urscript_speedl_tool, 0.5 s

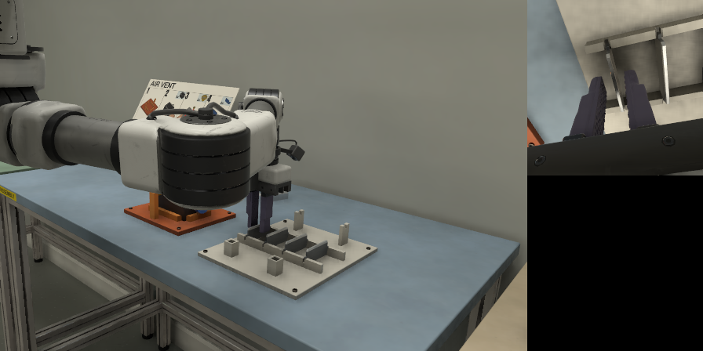R 4 306 828, 0 100 1, 76 0 -65, 20. Base. Camera 346, 1 25 97, 100 -4 0

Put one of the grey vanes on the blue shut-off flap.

speedl(in_tool([0.001, 0.000, 0.008, 0.00, 0.00, 0.00]), a=5)
rq_move(255)
set_base([0.000, 0.000, 0.000])
